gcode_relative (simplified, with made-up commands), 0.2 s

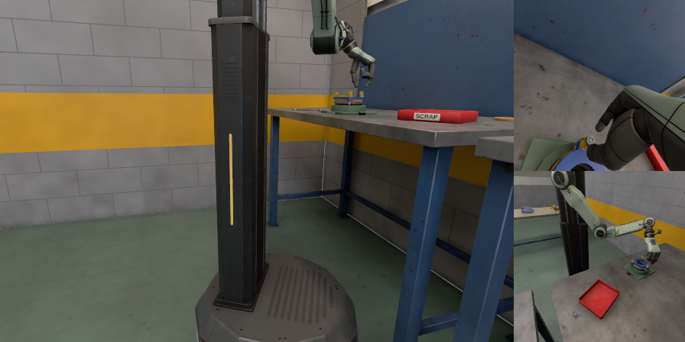R 294 606 998, 0 0 -100, 99 10 0, 13, tips 19 33 149, 20 79 150, 8 52 90, -13 49 80. Base. Camera 141 -896 942, -23 94 -26, 97 24 1

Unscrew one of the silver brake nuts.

G91 G1 X0.2 Y0.2 Z-3.6 A0.0 B0.0 C-1.8 S13.6
